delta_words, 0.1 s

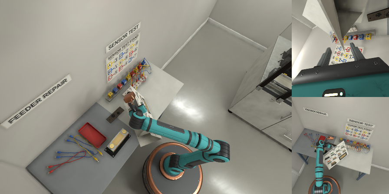R 100 1053 557, 7 62 78, -81 49 -32, 60. Camera 1339, 13 85 51, 99 -15 0

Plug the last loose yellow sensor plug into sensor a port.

R right 1 down 2 away 1
